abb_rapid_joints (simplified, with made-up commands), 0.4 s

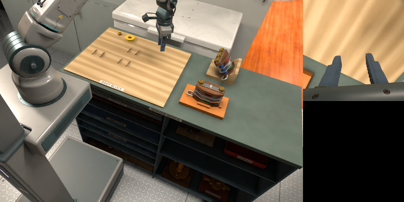R joints 33 44 5 90 -6 47 32, 558 -278 947, -1 -1 -100, 83 56 -1, 41. Torso joints 586. Base. Camera -315 -535 1585, 62 20 -76, 38 -92 7
MoveAbsJ [32.7,44.0,5.5,89.6,-5.9,46.8,31.5], v10, fine, tool0;
g_MoveTo 40.7;
Set_torso [585.8];
Set_base [0.0,0.0,0.0];

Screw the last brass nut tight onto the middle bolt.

MoveAbsJ [28.7,47.2,14.7,88.3,-15.3,46.7,6.5], v300, fine, tool0;
